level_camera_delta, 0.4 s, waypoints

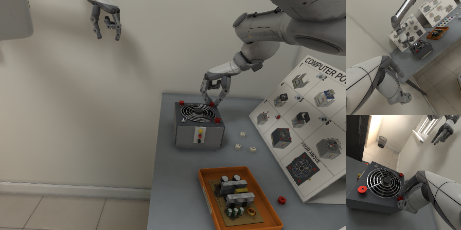R 160 328 676, -3 100 0, -95 -2 30, 9, tips 16 37 134, 25 64 135, 6 59 134, -11 44 65. L -225 166 831, 0 100 0, -100 0 9, 31, tips 13 -18 134, 16 -84 136, 7 -47 80, -11 -43 71. Base. Camera 438, 3 50 86, 100 -7 0

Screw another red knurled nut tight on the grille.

R499500499501592501491t501512496i499495498m500497498r500501496 L500500500500500500499t500500500i500500500m500500500r500500499 B500500500
